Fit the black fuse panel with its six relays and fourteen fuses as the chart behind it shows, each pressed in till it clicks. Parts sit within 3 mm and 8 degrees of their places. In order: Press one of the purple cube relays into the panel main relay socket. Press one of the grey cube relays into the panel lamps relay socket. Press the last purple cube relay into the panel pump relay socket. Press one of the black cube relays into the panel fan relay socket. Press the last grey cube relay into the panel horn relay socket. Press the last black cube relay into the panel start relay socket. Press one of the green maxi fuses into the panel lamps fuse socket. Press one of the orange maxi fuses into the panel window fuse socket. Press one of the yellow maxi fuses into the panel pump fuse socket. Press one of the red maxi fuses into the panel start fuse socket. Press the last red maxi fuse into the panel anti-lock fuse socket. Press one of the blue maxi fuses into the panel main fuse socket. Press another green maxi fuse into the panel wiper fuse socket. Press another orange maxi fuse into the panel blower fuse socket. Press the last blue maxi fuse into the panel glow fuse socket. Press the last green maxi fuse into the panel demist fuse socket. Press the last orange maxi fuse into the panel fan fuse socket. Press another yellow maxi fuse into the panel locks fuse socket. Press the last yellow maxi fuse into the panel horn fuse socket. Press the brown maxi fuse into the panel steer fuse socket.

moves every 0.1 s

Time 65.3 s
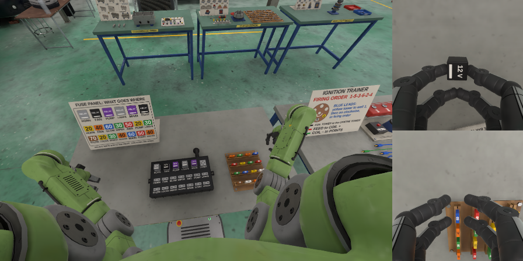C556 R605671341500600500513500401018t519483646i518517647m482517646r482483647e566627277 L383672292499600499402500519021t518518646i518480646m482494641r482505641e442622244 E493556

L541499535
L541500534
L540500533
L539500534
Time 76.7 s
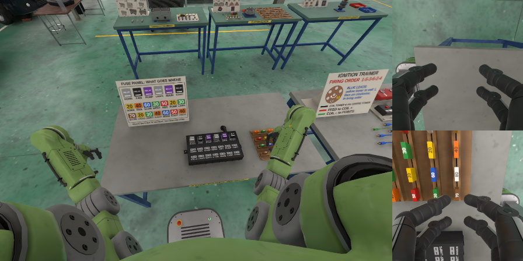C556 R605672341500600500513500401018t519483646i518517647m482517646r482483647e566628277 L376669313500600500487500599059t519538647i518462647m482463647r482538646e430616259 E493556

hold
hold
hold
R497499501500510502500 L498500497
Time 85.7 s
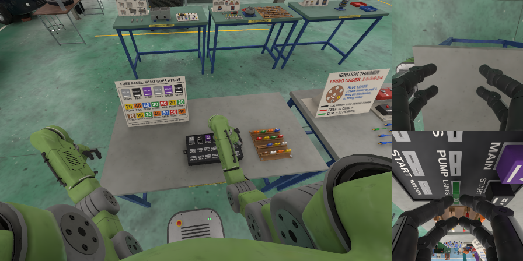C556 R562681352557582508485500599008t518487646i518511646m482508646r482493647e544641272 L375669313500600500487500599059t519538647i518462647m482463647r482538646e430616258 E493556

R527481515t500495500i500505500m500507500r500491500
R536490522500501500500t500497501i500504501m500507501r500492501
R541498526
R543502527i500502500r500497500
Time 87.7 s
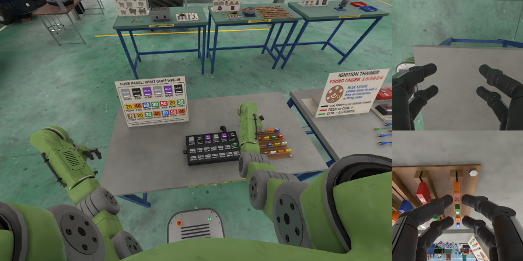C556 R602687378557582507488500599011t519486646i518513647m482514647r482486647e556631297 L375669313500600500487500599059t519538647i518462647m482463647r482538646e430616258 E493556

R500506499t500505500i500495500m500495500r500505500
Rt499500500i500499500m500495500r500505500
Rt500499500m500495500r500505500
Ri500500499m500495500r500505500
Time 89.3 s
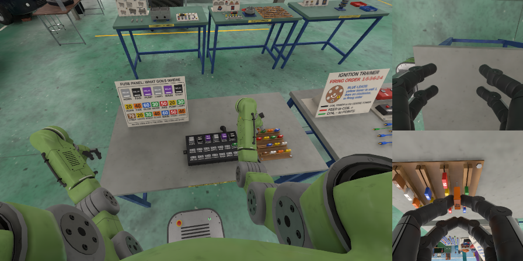C556 R594673371557582508487499599002t518491646i518509646m482505645r482495645e552635288 L375669312500600500487500599059t519538647i518462647m482463647r482538646e430616258 E493556

R465498464
R465500465
R466501465499500500500
R466501465
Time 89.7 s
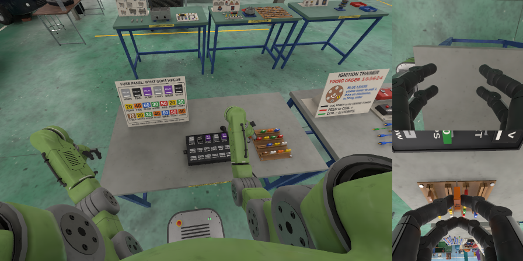C556 R578672355557582509487499599002t518491646i518509646m482505645r482495645e548640274 L375669313500600500487500599059t519538647i518462647m482463647r482538646e430616259 E493556

R466503464
R468507466
R477514475
R487518486
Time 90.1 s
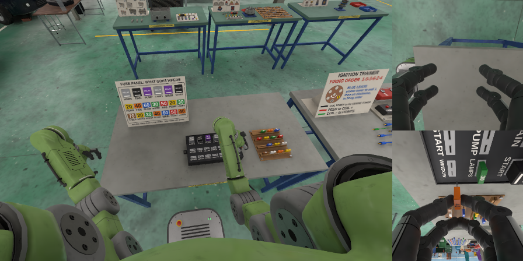C556 R565674342557582509486499599002t518491646i518509646m482505645r482495645e546642264 L375669313500600500487500599059t519538647i518462647m482463647r482538646e430616259 E493556

R495515494
R499509498
hold
hold
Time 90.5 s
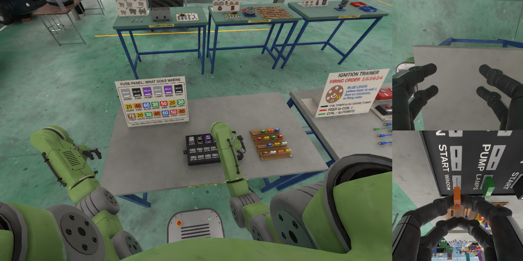C556 R563679340557582508487500599002t518491646i518509646m482505645r482495645e546643262 L375669313500600500487500599059t519538647i518462647m482463647r482538646e430616259 E493556

hold
hold
R500500499
hold
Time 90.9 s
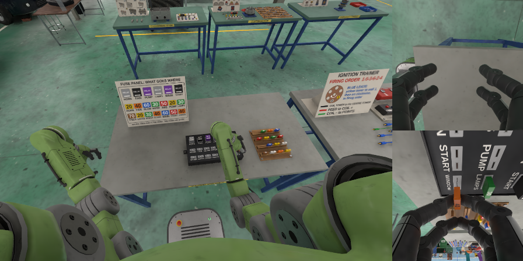C556 R563679340557582508487500599002t518491646i518509646m482505645r482495645e546643262 L375669313500600500487500599059t519538647i518462647m482463647r482538646e430616259 E493556

R500501499
R500504499
R500508499
R501509499
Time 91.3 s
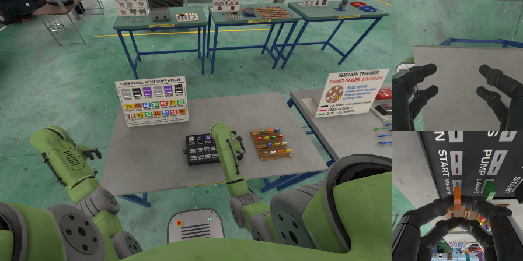C556 R563681340557582508487500599002t518491646i518509646m482505645r482495645e546643262 L375669313500600500487500599059t519538647i518462647m482463647r482538646e430616259 E493556

hold
hold
hold
hold
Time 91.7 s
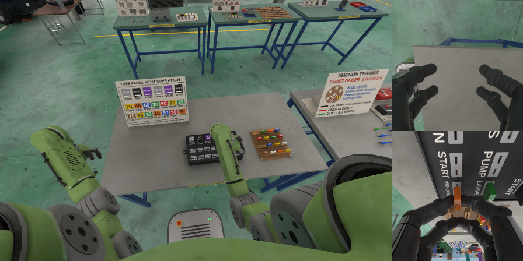C556 R563682340557582508487500599002t518491646i518509646m482505645r482495645e546643262 L375669313500600500487500599059t519538647i518462647m482463647r482538646e430616259 E493556

R501505498
R502509498
R502512498
R503514498
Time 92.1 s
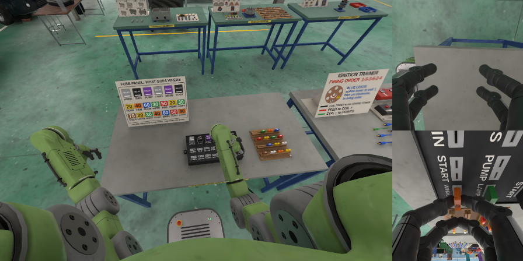C556 R563684341557582508487499599002t518491645i518509646m482505645r482495645e547643262 L375669313500600500487500599059t519538647i518462647m482463647r482538646e430616260 E493556

R503512499
hold
hold
R502507499t500519490i500473485m500476485r500524485
R501504499t500506497i500490496m500491496r500509496
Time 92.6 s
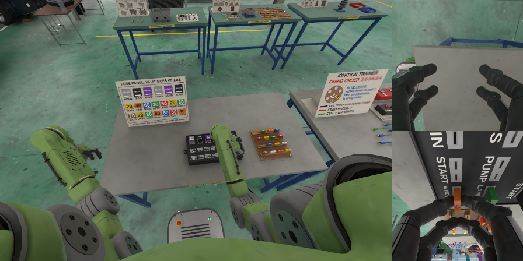C556 R563684342557582509487499599002t518491645i518509645m482505645r482495645e547643263 L375669313500600500487500599059t519538647i518462647m482463647r482538646e430617260 E493556

R501502499t500499500i500500501m500501500r500499500
R501499499t500499500i500501500m500501500r500499500
R501491498t500499500i500502500m500501500r500499500
R503481499t500499499i500502499m500501499r500499499
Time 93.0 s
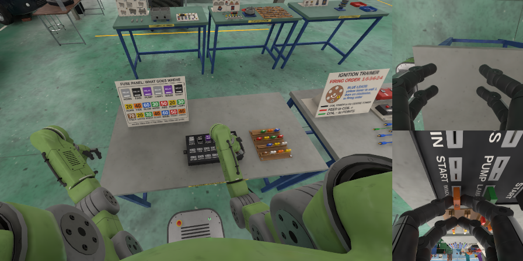C556 R563682340557582508487500599007t518488646i518511646m482507646r482493646e546643261 L375669313500600500487500599059t519538647i518462647m482463647r482538646e430616259 E493556

R514478506t500496500i500505500m500506500r500494500
R528481513t501495500m500508500r500492500
R539489518t501497501m500508501r500493501
R544497522r500495501
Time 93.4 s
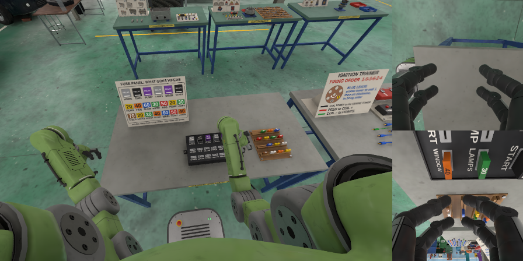C556 R573675346557582508487500599016t518484646i518516646m482514646r482486646e547642267 L375669313500600500487500599059t519538647i518462647m482463647r482538646e430616259 E493556

R545501523t500499501
R545502522i500501500
R545502522
R545503522
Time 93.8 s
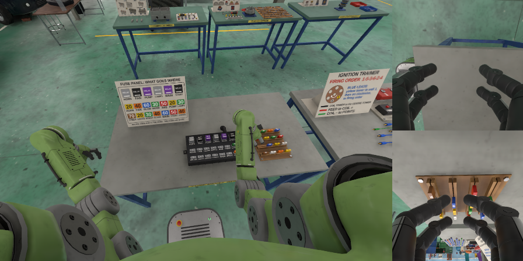C556 R592676355557582507487500599018t518483647i518516646m482516646r482483646e551640275 L375669313500600500487500599059t519538647i518462647m482463647r482538646e430616259 E493556

R545505522501500500500
R544508521
R537511518
R529513514
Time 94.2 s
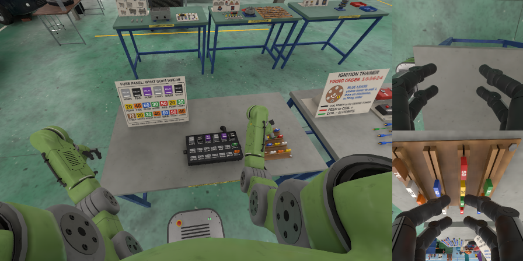C556 R610679364557582507488500599018t518483647i518517646m482516646r482483646e557636285 L375669313500600500487500599059t519538647i518462647m482463647r482538646e430616259 E493556

R518512509
R509508504
R503504501
hold
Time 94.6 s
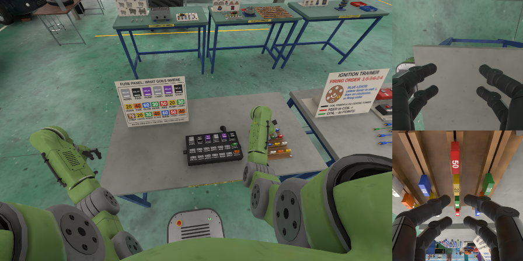C556 R615683367557582507488500599018t518483647i518517646m482516646r482483646e559635288 L375669312500600500487500599059t519538647i518462647m482463647r482538646e430616258 E493556

hold
hold
R500504499
R501509499t500503500i500498500m500498500r500502500
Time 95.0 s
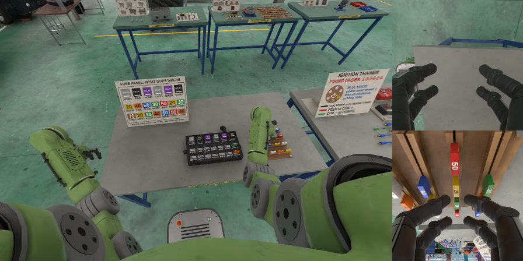C556 R615684367557582508487500599018t518483647i518517646m482516646r482483646e560635288 L375669313500600500487500599059t519538647i518462647m482463647r482538646e430616259 E493556

R501511498t500505500i500496500m500496500r500505500
R500511499t500506500
R500509499t500505500i500496500m500496500r500505500
R500507499t500505500i500496500m500496500r500505500
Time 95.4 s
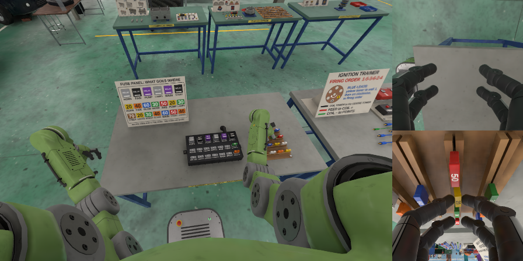C556 R615689367557582507487500599008t518489647i518513646m482512646r482488647e560635288 L375669313500600500487500599059t519538647i518462647m482463647r482538646e430616259 E493556

Rt500506499i500496500m500496500r500505500
Rt500500499i500501500m500496500r500505500
Rm500496501r500505500
Rm500496501
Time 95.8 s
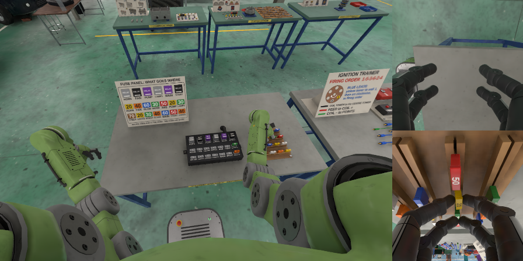C556 R615690367557582507487500599008t518490647i518513647m482508647r482494647e560636288 L375669313500600500487500599059t519538647i518462647m482463647r482538646e430616259 E493556

Rt500504498i500493497m500495497r500506497
Rt500514494i500479491m500481489r500519489
R500498499t500522488i500468482m500470480r500531479
R500492499t500525486i500466480m500467478r500533477
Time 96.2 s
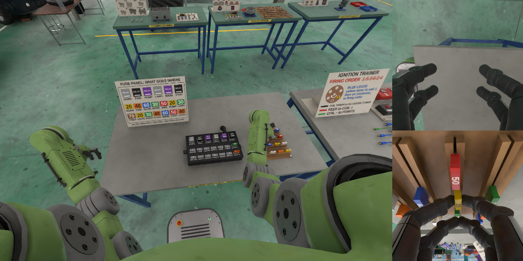C556 R615690367557582507487500599003t518492646i518510646m482506646r482496646e560636288 L375669313500600500487500599059t519538647i518462647m482463647r482538646e430616258 E493556

R500484499i500467480m500468478
R498474498
R493466497500501500500
R480467494
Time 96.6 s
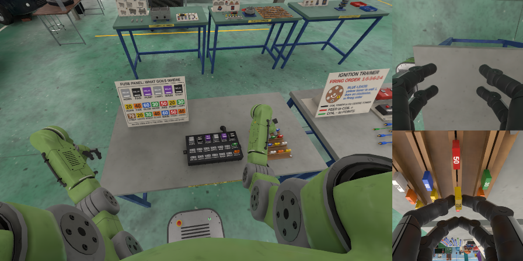C556 R614680367557582508487499599002t518492646i518510646m482506645r482496645e559635287 L375669313500600500487500599059t519538647i518462647m482463647r482538646e430616258 E493556

R466473490
R457483488
R453492487
R451498486499500500500
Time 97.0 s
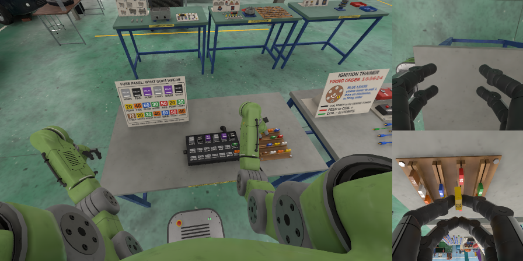C556 R595672362557582508488499599002t518492646i518510646m482506645r482496645e553637283 L375669313500600500487500599059t519538647i518462647m482463647r482538646e430616259 E493556

R451500486
R452501487
R452501487
R451500487500500500500
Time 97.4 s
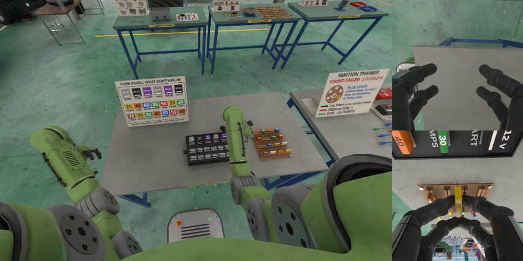C556 R574672356557582508487499599002t518492646i518510646m482506645r482496645e547639277 L375669313500600500487500599059t519538647i518462647m482463647r482538646e430616259 E493556

R451501486
R452503486
R455506487
R468513491
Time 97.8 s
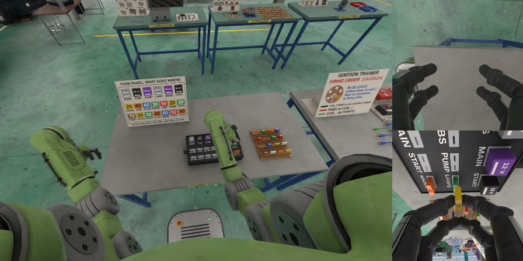C556 R554673351557582508487499599002t518492646i518510646m482506645r482496645e542639275 L375669313500600500487500599059t519538647i518462647m482463647r482538646e430616259 E493556

R482518494
R493515497
R498508499
R501503499
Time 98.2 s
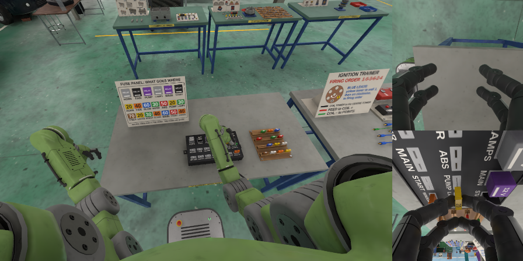C556 R551679351557582508487500599002t518492646i518510646m482506645r482496645e541640274 L375669313500600500487500599059t519538647i518462647m482463647r482538646e430616259 E493556

hold
hold
hold
R501501499
R501503499
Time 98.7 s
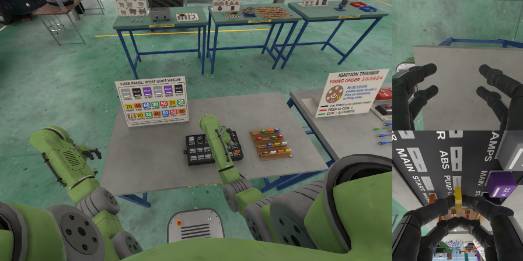C556 R551679351557582508487500599002t518492646i518510646m482506645r482496645e541640274 L375669313500600500487500599059t519538647i518462647m482463647r482538646e430616259 E493556

R502507499
R501509499
R501507498
hold
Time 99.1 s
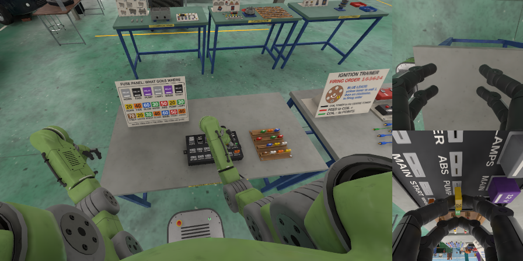C556 R551681351557582508487499599002t518492645i518510646m482506645r482496645e541640273 L375669313500600500487500599059t519538647i518462647m482463647r482538646e430616259 E493556

hold
R501501499
R501501499
R501505499
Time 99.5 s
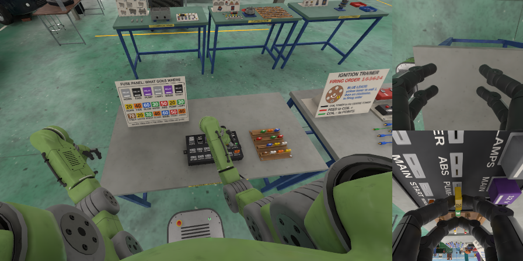C556 R551682351557582508487499599002t518492645i518510646m482506645r482496645e541640273 L375669313500600500487500599059t519538647i518462647m482463647r482538646e430616259 E493556

R502509499
R502512498
R503514498
R503513499500501500500
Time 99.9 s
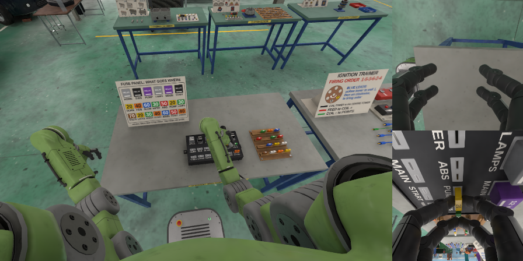C556 R552684352557582508487499599002t518492645i518510645m482506645r482496645e542641274 L375669313500600500487500599059t519538647i518462647m482463647r482538646e430616260 E493556

hold
R503509499499500500500
hold
hold
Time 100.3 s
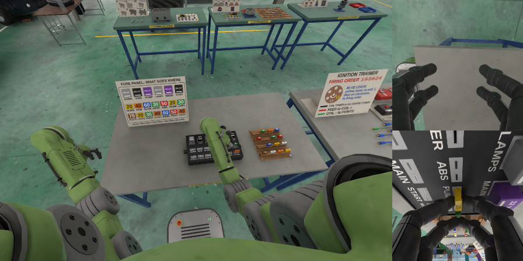C556 R552684352556582509488498599002t518492645i518510645m482506645r482496645e542641275 L375669313500600500487500599059t519538647i518462647m482463647r482538646e430616260 E493556

R502507499t501518490i500474486m500475485r500525484
R501504499t500506497i500490496m500491496r500509496
R501502499t500499500i500500501m500501500r500499500
R501499499t500499500i500501500m500501500r500499500
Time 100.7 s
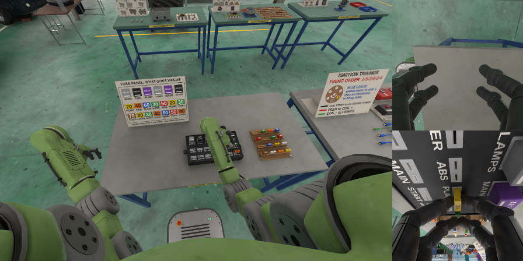C556 R551684351557582508488499599005t518490646i518511646m482508646r482494646e541641274 L375669313500600500487500599059t519538647i518462647m482463647r482538646e430616259 E493556

R501490499t500499500i500502500m500501500r500499500
R503481499t500499499i500502499m500501499r500498499
R515477503500500500500t500495500i500506500m500506500r500493500
R529480507t501494500m500507500r500491500
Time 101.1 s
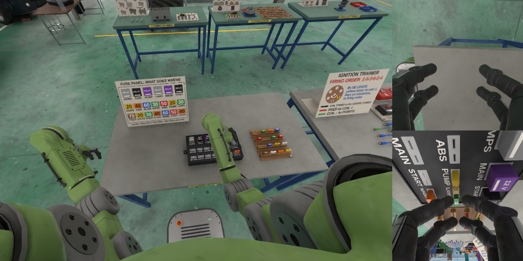C556 R556677352557582508488499599013t518486646i518515645m482511646r482490646e542640274 L375669313500600500487500599059t519538647i518462647m482463647r482538646e430616259 E493556

R539489510t501496501i500503501m500507501r500492501
R543497512
R544501512
R544502512
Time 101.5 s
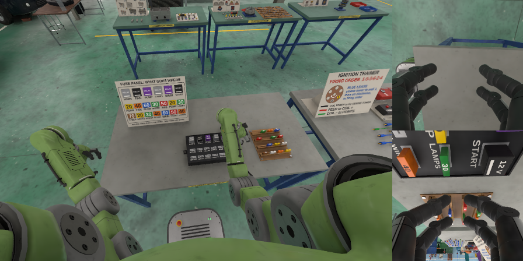C556 R571675356556582507488500599018t519483646i518517646m482516646r482484646e546639277 L375669313500600500487500599059t519538647i518462647m482463647r482538646e430616259 E493556

R544503512r500499500
R544503512
R544505511
R543508511
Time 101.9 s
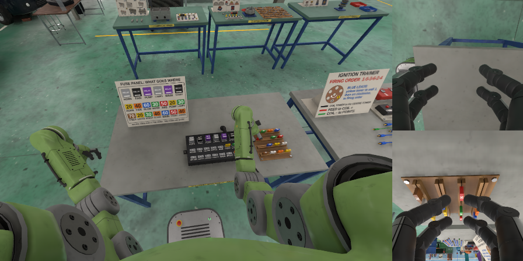C556 R589677362557582507488500599017t519483646i518517646m482516646r482483646e551638281 L375669313500600500487500599059t519538647i518462647m482463647r482538646e430616259 E493556

R538511510
R530513508
R520512505
R511508503
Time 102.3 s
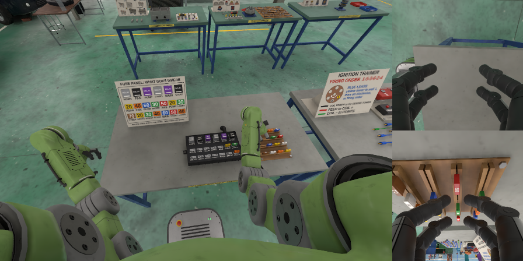C556 R602682365557582507488500599017t519483646i518517646m482516646r482483646e555637285 L375669313500600500487500599059t519538647i518462647m482463647r482538646e430616258 E493556

R504504500
hold
hold
hold
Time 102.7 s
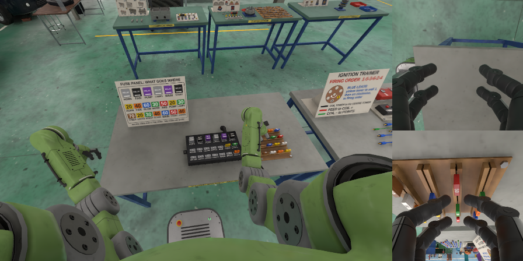C556 R604683366557582507488500599017t519483646i518517646m482516646r482483646e555637285 L375669313500600500487500599059t519538647i518462647m482463647r482538646e430616259 E493556

R500504500
R500509500t500503500i500498500m500498500r500502500
R500511499t500505500i500496500m500496500r500505500
R500510499t500505500i500496500m500496500
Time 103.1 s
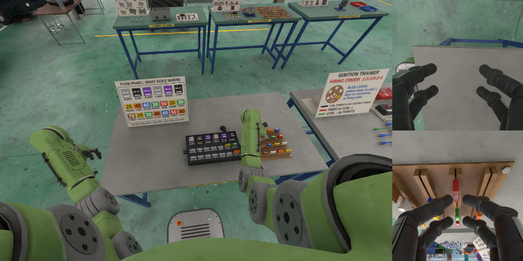C556 R603687366557582507488500599011t519487646i518514646m482514646r482486646e555637285 L375669313500600500487500599059t519538647i518462647m482463647r482538646e430616259 E493556

R500509499t500505500i500496500m500495500r500505500
R500507499t500505500i500496500m500495500r500505500
Rt500502500i500496500m500495500r500505500
Rt500499500i500501500m500495500r500505500
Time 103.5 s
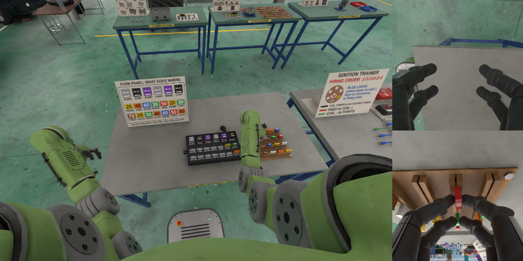C556 R603690366557582507488500599006t519490647i518512647m482508647r482492647e555637285 L375669313500600500487500599059t519538647i518462647m482463647r482538646e430616259 E493556

Rm500495500r500505500
Rt500507497i500492497m500494497r500506497
Rt500517493i500477490m500481489r500519489
Rt500524486i500466480m500470479r500530479
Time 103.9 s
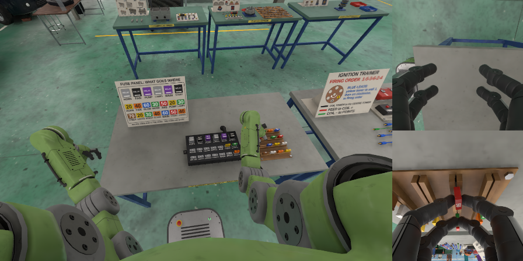C556 R603690366557582507488500599003t519491646i518510646m482505645r482495645e555637285 L375669313500600500487500599059t519538647i518462647m482463647r482538646e430616259 E493556

R500498499t500525485i500465478m500468478r500532478
R500492499t500525485
R500484499
R498474498t500524486
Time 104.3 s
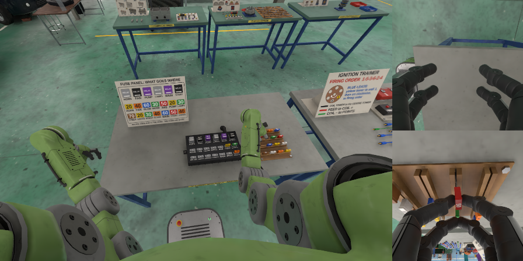C556 R603685366557582508488499599002t519492646i518510646m482505645r482495645e555637285 L375669313500600500487500599059t519538647i518462647m482463647r482538646e430616259 E493556

R494467496
R481466489
R468473481
R459484476
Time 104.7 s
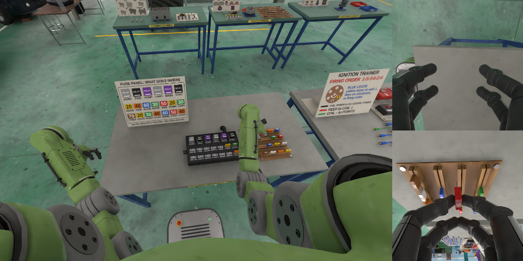C556 R593673361557582508487499599002t519492646i518510646m482505645r482495645e552638281 L375669313500600500487500599059t519538647i518462647m482463647r482538646e430616258 E493556

R455493475
R453498475499500500500
R453500474
R454501474
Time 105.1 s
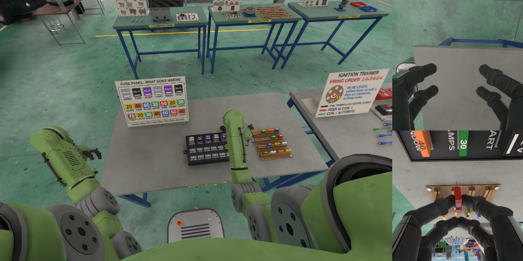C556 R576672352557582509487499599002t519492646i518510646m482505645r482495645e547640272 L375669313500600500487500599059t519538647i518462647m482463647r482538646e430616259 E493556

R455501475
R456503475
R459507477
R470513483
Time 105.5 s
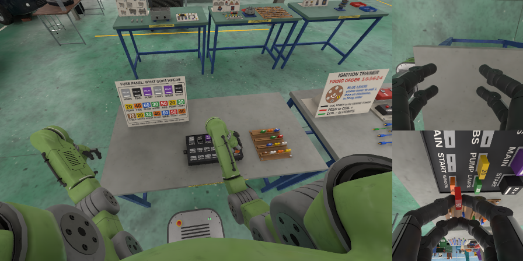C556 R556673341557582509487499599002t519492646i518510646m482505645r482495645e545641265 L375669313500600500487500599059t519538647i518462647m482463647r482538646e430616259 E493556

R484518490
R493516495
R499509498
hold
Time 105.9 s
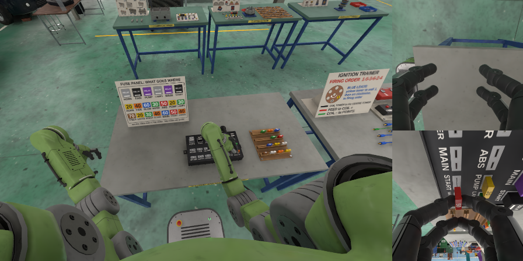C556 R553679339557582508487500599002t519492646i518510646m482505645r482495645e544642263 L375669313500600500487500599059t519538647i518462647m482463647r482538646e430616259 E493556

hold
hold
R501500498501500500500
R501502498503499500500
